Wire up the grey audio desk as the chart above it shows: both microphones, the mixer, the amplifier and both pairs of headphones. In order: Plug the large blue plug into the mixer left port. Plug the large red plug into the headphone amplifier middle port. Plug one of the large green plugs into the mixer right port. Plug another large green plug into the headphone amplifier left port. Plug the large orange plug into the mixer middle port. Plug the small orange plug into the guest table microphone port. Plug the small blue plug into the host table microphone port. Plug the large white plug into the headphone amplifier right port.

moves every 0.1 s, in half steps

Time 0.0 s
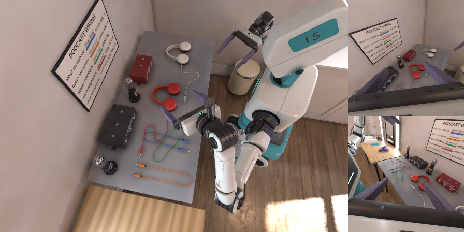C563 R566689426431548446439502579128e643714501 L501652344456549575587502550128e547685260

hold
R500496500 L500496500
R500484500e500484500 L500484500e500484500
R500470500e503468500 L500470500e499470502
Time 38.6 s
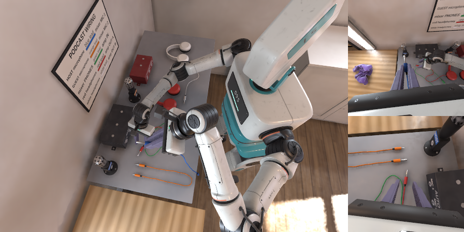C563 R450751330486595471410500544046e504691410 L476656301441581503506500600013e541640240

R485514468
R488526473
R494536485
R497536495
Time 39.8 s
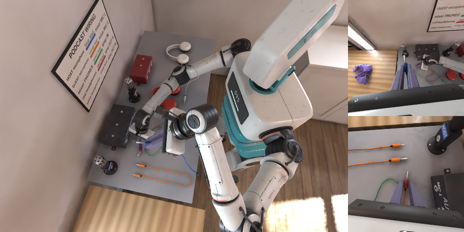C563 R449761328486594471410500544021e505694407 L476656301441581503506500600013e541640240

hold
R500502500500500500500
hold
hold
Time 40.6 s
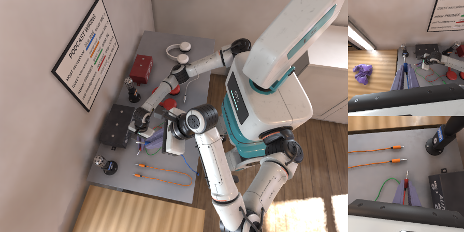C563 R449755329485595471411500545012e505693408 L476656301441581503506500600013e541640240

R507422539503510500500
R510420562503518500500
R515424581504524501500
R517426591506526502500e504486575
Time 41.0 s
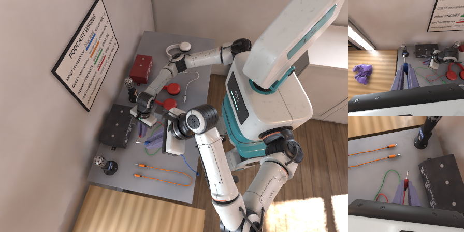C563 R452737344479595476418497558012e503688422 L476656301442581503506500600013e541640240

R519430592506526502500
R518436593504526501500
R517440598504528501500
R520454603503530500500
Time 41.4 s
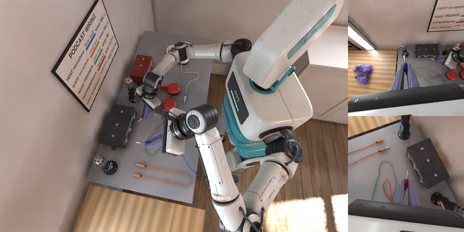C563 R456723365473595483432493573012e505684438 L476656301441581503506500600013e541640240

R521470609503530500500
R523488613501532498500
R521498614501532496500
R521500614501532496500
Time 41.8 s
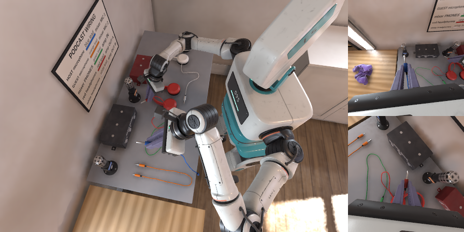C563 R461721390470595490452494587012e514683456 L476656301441581503506500600013e541640240

R523500613501532498500
R523500613501532498500
R523502613501532498500
R521512611500532500500
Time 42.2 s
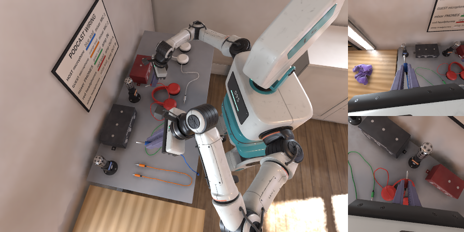C563 R466721415469595498475494597012e528679472 L476656301442581503506500600013e541640240

R522524610500530500500
R522542604497528500500
R518558599497528500500
R518566596497526500500
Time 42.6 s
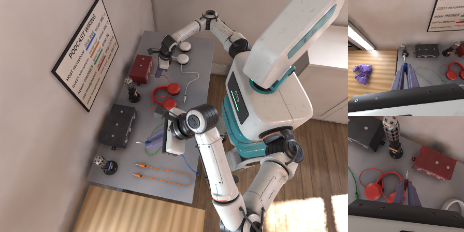C563 R471732438469595503497496600012e546672484 L476656301441581503506500600013e541640240

R518570593496526502500
R516570589498524503500
R511568586498522503500
R498560567498518503500
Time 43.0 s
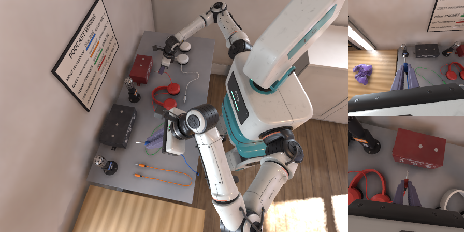C563 R473747458468595506515499599012e558664489 L476656301441581503506500600013e541640240

R483552547499512502500
R476538527500506500500
R477524513
R486510504
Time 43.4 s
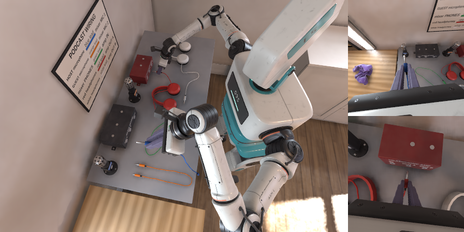C563 R469755463468595506519500598012e556668488 L476656301442581503506500600013e541640240

hold
hold
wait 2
R497502500
R492504501
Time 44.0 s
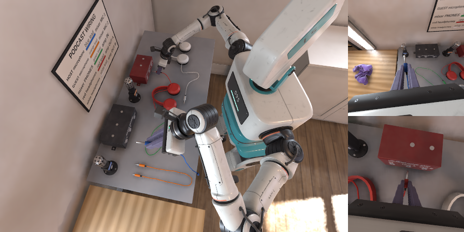C563 R468755463468595506519500598012e555668488 L476656301441581503506500600013e541640240

R486506502
R482504503
R482502503
R485500503
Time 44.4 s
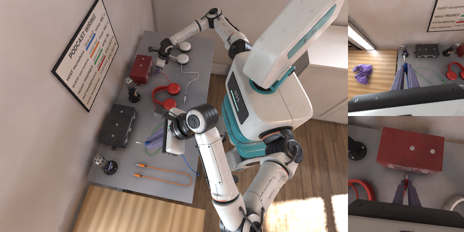C563 R465756463468595506519500598012e553671487 L476656301441581503506500600013e541640240

R485500503
R483500502
R478500503499500502500
R473500504
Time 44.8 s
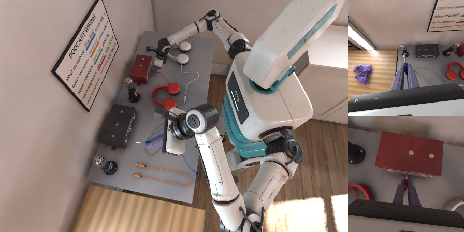C563 R461756464469595507520500598012e551674486 L476656301441581503506500600013e541640240

R468500505
R471500505
R468500505
R467500507
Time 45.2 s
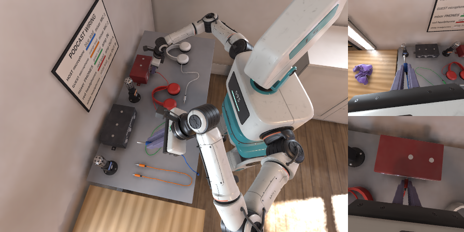C563 R458756465470595506519500598012e548677484 L476655301441581503506500600013e541640240

hold
R486500502
R494500501
R501500498
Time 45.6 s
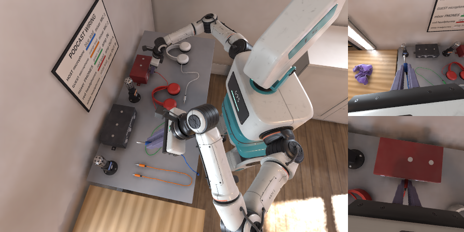C563 R457756465469595506519500598012e548677484 L476656301441581503506500600013e541640240

R502500497
R502500497
hold
hold
R502500497498500499510
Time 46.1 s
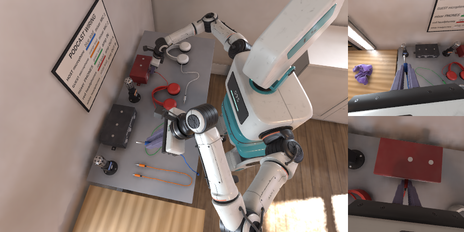C563 R457756465468594507520500598012e548676485 L476656301442581503506500600013e541640240

hold
hold
hold
hold
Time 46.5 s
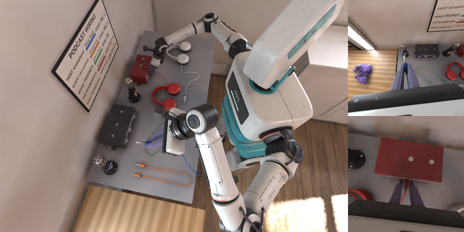C563 R457756465468595506520500598022e548676484 L476656301441581503506500600013e541640240

hold
R504490501500498500500
R511472499
R518454487504488498500
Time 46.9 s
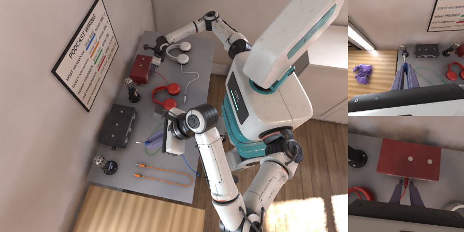C563 R459752464468595506518500598022e550674485 L476656301442581503506500600013e541640240

R525444472511472496500
R528446456516454492523
R527460444520438491500
R524470438522428489500
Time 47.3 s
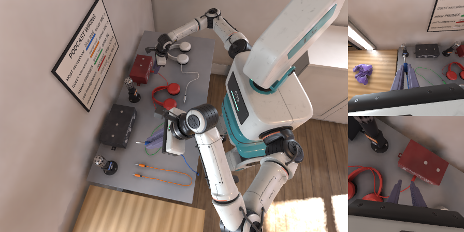C563 R465741454470595507478486596041e551671486 L476656301442581503506500600013e541640240

R526474436523426487500
R524478435522426489500
R524482435520426488500
R526488436518424487500
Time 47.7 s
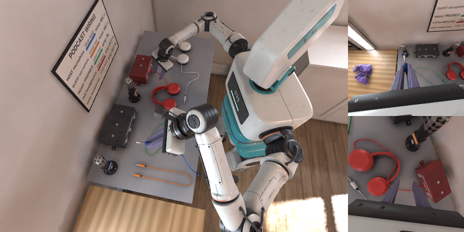C563 R470736439475596507428476565045e545674484 L476656301441581503506500600013e541640240

R524492435517424488500e470512483
R525496433514424488500e468508482
R525500433513424490500
R527502434512422489500
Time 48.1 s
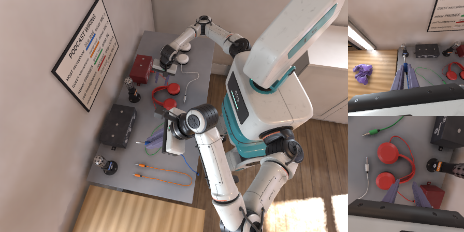C563 R476736424479598505403479510045e538677480 L476656301441581503506500600013e541640240

R526500436512422489500
R524500435510424490500
R525502433510422490500
R525500433509422489500
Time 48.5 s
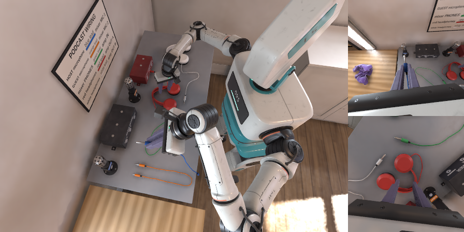C563 R482736410484599503414488450045e530680473 L476656301441581503506501600013e541640240

R526502436508424486500
R524506438508424483500
R524510438507426478500
R525514440505430471500e449506442
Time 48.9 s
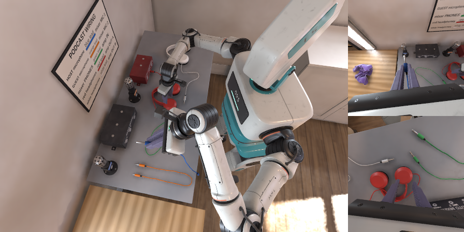C563 R487737395498600503455502411045e520683463 L476656301441581503506501600013e541640240

R523516442502432468500e448486440
R522516443499432469500e451476440
R522516443496432466500e454478435
R523522449493438467500e463488437
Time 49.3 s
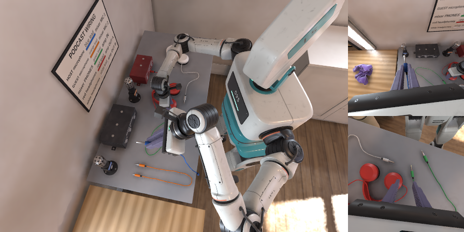C563 R492741383521597508507507400045e509680448 L476656301441581503506501600013e541640240

R524532458491448473500e477506448
R522538472492464481500
R517536488495482491500
R510526497
